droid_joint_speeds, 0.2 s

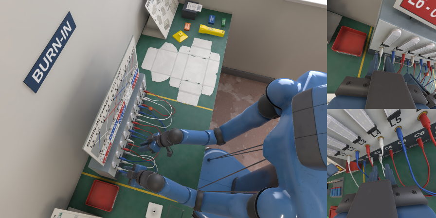R joints -28 19 110 -6 -80 36, 610 43 907, 71 27 -65, 0 -92 -38, 22. L joints 1 23 119 8 -96 9, 638 191 965, 71 -13 -69, 1 -98 20, 22. Torso joints 547. Base. Camera 436 326 2066, 10 -42 -90, -96 -27 2

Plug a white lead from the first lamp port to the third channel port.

[-0.08, -0.28, 0.76, -0.43, -0.57, -0.05, 0.35, -0.21, -0.32, 0.60, -0.51, -0.18, 0.23, 0.34, 0.000, 0.000, 0.000, 0.00]
